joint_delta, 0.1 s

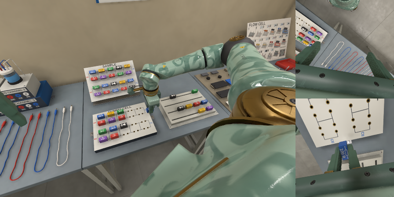R joints 84 69 -105 112 -127 83 -42, 382 -348 93, 0 0 -100, 90 -43 0, 16. L joints 140 25 -107 111 161 -98 106, 340 76 414, 0 0 -100, 0 100 0, 110. Torso joints 437. Base. Head -44 46. Camera 95 -56 596, 50 -48 -72, -69 -72 0

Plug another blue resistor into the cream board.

R489427513519476522585484 L500501500500499500500500 B500500500 E501500
